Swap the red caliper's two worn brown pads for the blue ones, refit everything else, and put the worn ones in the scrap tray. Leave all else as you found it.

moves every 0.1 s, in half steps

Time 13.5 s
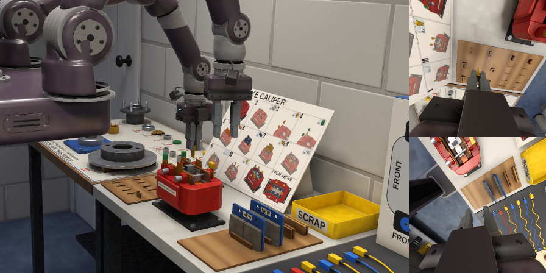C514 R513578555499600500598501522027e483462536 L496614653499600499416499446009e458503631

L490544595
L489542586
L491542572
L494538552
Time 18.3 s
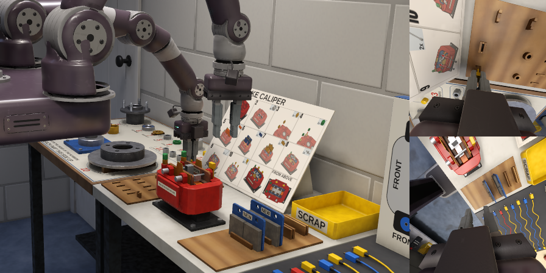C514 R513578555499600500598501522027e483462536 L494632675499600499416499446009e454528642

L498508499
hold
L499500497
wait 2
L498498499500500500519
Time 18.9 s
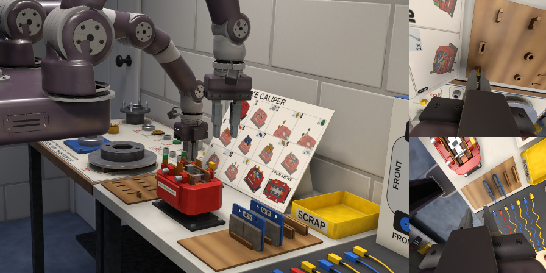C514 R513578555499600500598501522027e483462536 L494633675500600500416500446009e454529642

hold
hold
hold
L497494497
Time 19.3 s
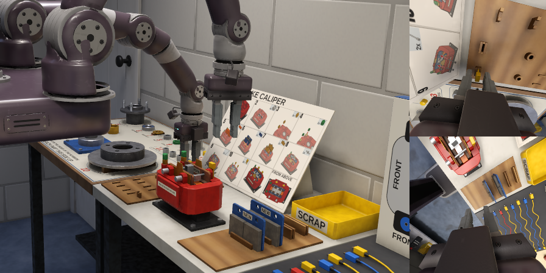C514 R513578555499600500598501522027e483462536 L494633675500600499416499446028e454529642

L497480497
L499464491
L505452472
L508448447
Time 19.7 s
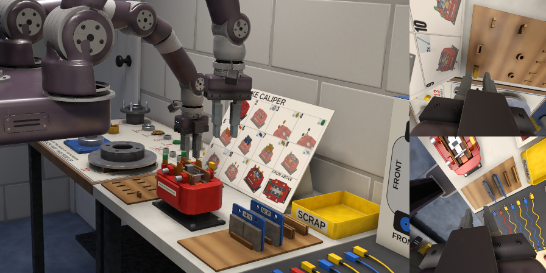C514 R513578556499600499598501522027e483462536 L495626671500600500416500446028e455521641

L513448425
L515454409
L516458401
L516460396
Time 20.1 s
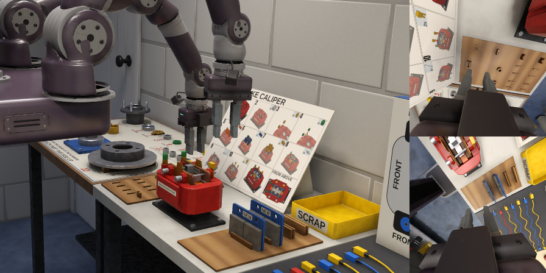C514 R513578555499600499598501522027e483462536 L498617653500600500416500446028e459507631

L517460395
L517460395
L518460395
L517460395
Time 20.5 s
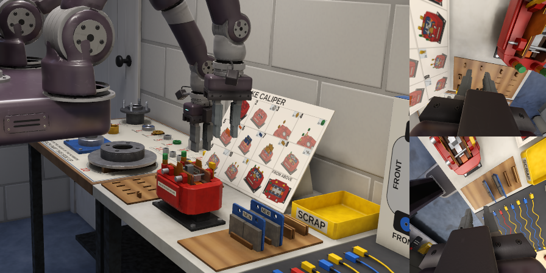C514 R513578555499600499598501522027e483462536 L502608631500600501416500446028e462496618

L517462395
L518462397
L518466397500502500500
L516470396
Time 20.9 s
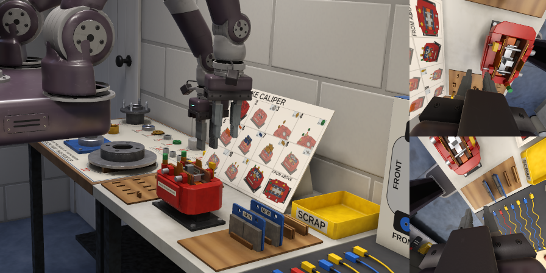C514 R514578555499600500598501522027e483462536 L506601609500600501415500447028e463489604

L515482403
L513496419
L508512447
L504520474
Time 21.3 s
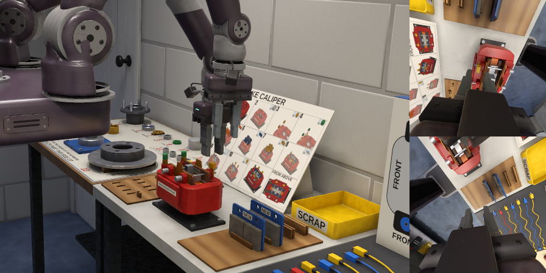C514 R514578555499600500598501522027e483462536 L509601595499600501415500447028e464489593

L499516491
L499504497
hold
hold
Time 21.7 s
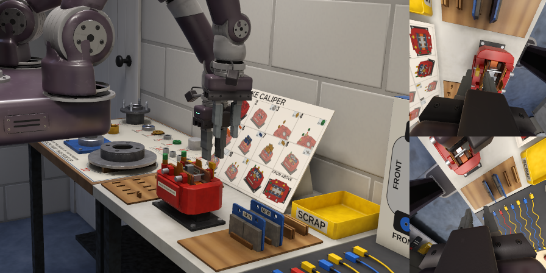C514 R514578555499600500598501522027e483462536 L509603594500600501415500447028e465491593

hold
hold
L497498503
hold
L497498503
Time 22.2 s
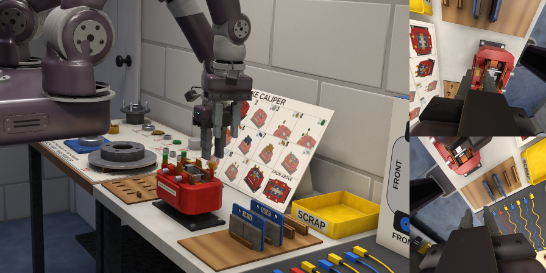C514 R514578555499600500598501522027e483462536 L509603594500600501415500447028e465491593

hold
hold
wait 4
L498512499
L498524499498498499500
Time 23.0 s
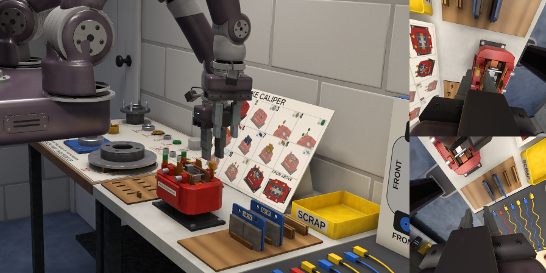C514 R514578555499600500598501522027e483462536 L509604595500600501415500447028e465491593

L498530499
L498524499
L498514499500500500500
hold
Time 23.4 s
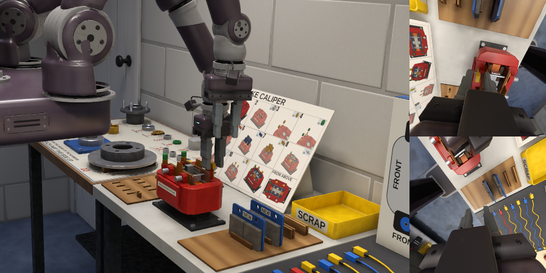C514 R514578555499600500598501522027e483462536 L509609594499600500416499446028e467496593

hold
L496498500
L496498500500500500472
L497498501
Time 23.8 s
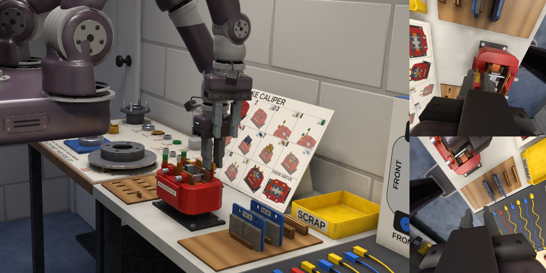C514 R514578555499600500598501522027e483462536 L509609594499600500416500446009e467496593

hold
hold
L498496499
L498484499
L498468499
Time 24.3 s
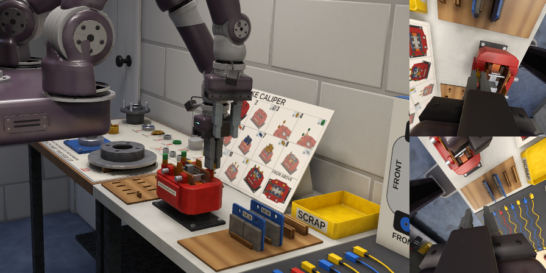C514 R514578555499600500598501522027e483462536 L509608594499600500416499446009e466495593

L497460501
L496460505
L495468524
L493478545
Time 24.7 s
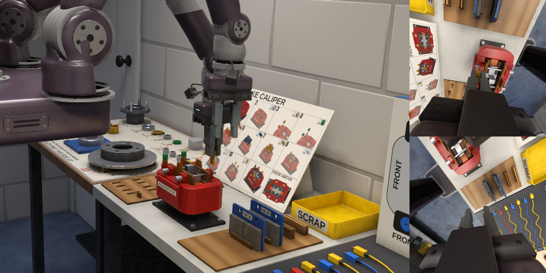C514 R513578555499600500598501522027e483462536 L509600596500600500416500446009e464489594

L491500570
L489516586
L487530596
L487536601
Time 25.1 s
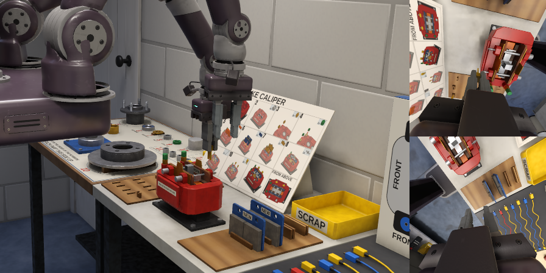C514 R514578555499600500598501522027e483462536 L507603613499600499416499446009e464491605

L487540601
L487542602
L487542602
L487542601
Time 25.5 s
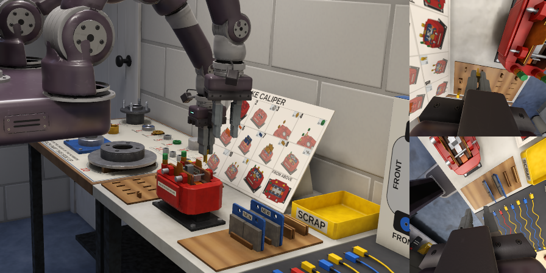C514 R514578555499600500598501522027e483462536 L505612634499600499416499446009e463501619

L488542599
L489544597
L490544589
L491542576
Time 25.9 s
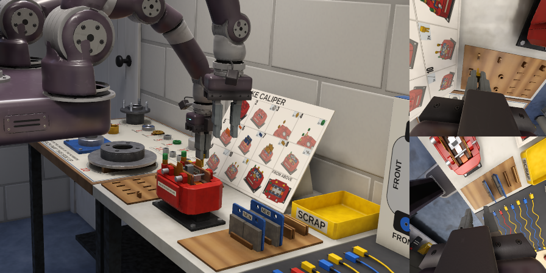C514 R513578555499600500598501522027e483462536 L503622654499600499416498446009e461514630

L494536553
L494530530
L497516512
hold
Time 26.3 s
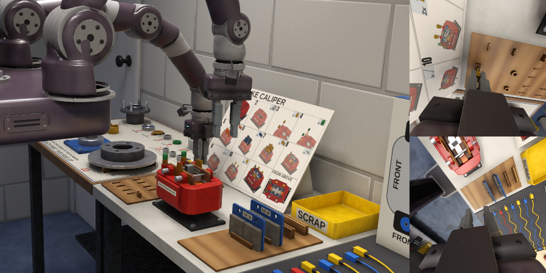C514 R513578555499600500598501522027e483461536 L502628662499600499416499446009e459523634

L499500497502500501500
hold
L498498499
hold
hold
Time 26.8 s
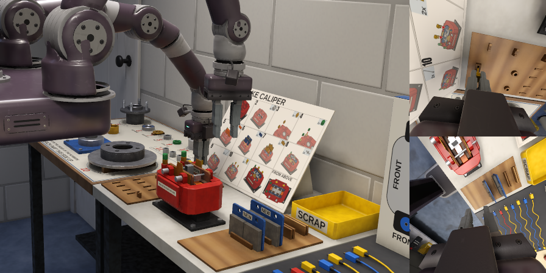C514 R513578555499600500598501522027e483462536 L502628662499600500416499446009e459523634

hold
hold
hold
hold
L499498497
hold
L499498497
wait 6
L497500497
L497504497
L499506497
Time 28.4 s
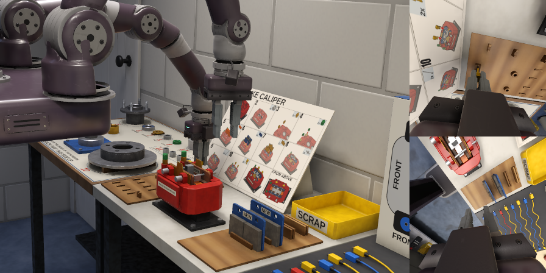C514 R513578555499600500598501522027e483462536 L502629662499600500416499446009e459524634

L498508499
L498508499
L498510499
L499510497
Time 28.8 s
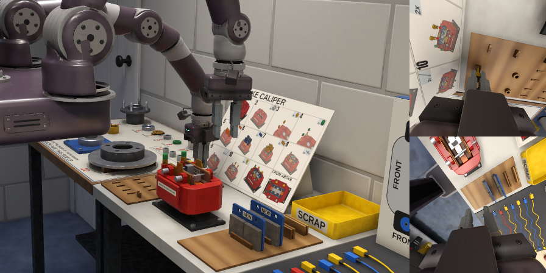C514 R513578555499600500598501522027e483462536 L502631662499600500416499446009e459526634

L499510497
L498508499
hold
hold
